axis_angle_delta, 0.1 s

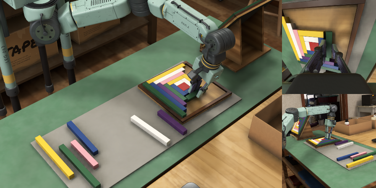R 736 278 847, -26 1 -96, 96 -4 -26, 17. Base. Camera 1419 -580 1769, -57 50 -66, 66 75 0

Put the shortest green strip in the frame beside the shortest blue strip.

position: 0.0 -0.1 0.0; gripper: 2.7
base: 0.0 0.0 0.0
